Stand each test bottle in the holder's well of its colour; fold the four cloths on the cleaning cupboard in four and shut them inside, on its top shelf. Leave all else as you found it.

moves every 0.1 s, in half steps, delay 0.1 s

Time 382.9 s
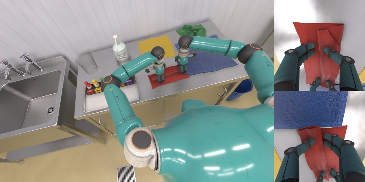C559 R544691393500600500518500402023t500480645i512520646m488520646e612637362 L507691379500600502482498598023t500521645i512481646m488480646e447630334

R500508502t500490502i500507501m500507500 Lt500508501i500491501m500492501
Rt500487502i500509501m500510500 Lt500511501i500489501m500489501
R501508504t500486502i500509501m500510500 L498506500t500511501i500489501m500489501
Rt500487502i500509501m500507501 Lt500510501i500490501m500489501
Rt500488502m500502501 L498508500i500491501
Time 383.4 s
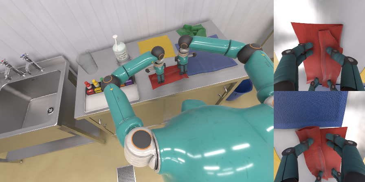C559 R544691393500600500518500402036t500474645i512526646m488529646e612637362 L507691380500600501483499598038t500529645i512474646m488474646e447630334

Rt500487502i500509501m500502501 Lt500507501i500490501m500490501
Rt500488502i500509501 L500510500t500505500m500491500
Rt500487501i500510500m500504500 L500510500498500500500t500506500i500490501m500489500
R503512503i500509500m500504500 Li500491501
Rt500488500i500510500m500507500 L500510500498500498500t500506500i500489501m500490500
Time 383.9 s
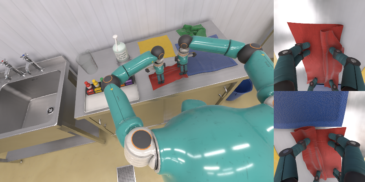C559 R544691393500600500518500402050t500465646i512534647m488531647e612637362 L507691380500600501482499598053t500536646i512467646m488466646e447630335

R503512503496502499500m500507500
Rt500489500i500510500m500509500 L498512500496500499500t500507500i500487500m500492500
R502510502496500499500m500508500 Lm500495500
R501512504t500490500i500508500 L498510500496500501500t500509500i500486500m500496500
R501512506495500497500t500495500i500504500m500501500 Lm500502500
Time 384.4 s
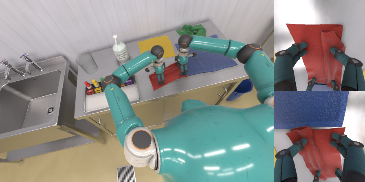C559 R544691393500600499518499402067t500457645i512542646m488540646e612637362 L507691380501600499482501598066t500540645i512458646m488456646e447630335

Rt500495500i500503500 L498512502t500510500i500492500m500502501
Rt500502500i500498500m500499500 Lt500503501m500501501
Rt500507500i500494500m500496500 L498510502t500495500i500503500m500503500
Rt500511500i500491500m500493500 Lt500490500i500509500m500506500
R502512502t500511500i500492500m500492500 Lt500486499i500513500m500509500
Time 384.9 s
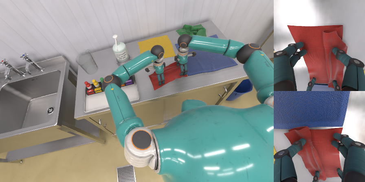C559 R544691394500600499518499402071t500455645i512544646m488540646e611636362 L507691380500600499482501598073t500543645i512450646m488456647e448630335

Ri500494500 Lt500487499i500511500m500508500
R502510498t500504500i500497500m500498500 L500508498t500493500i500506500m500505500
R502506500t500498501i500502500m500504500 L498504500t500503501i500500501m500499500
R502500500t500493501i500507500m500510500 L498498500t500512502i500495501m500493501
R502496500t500489501i500510500m500513500 L498494500t500517501i500491500m500489500
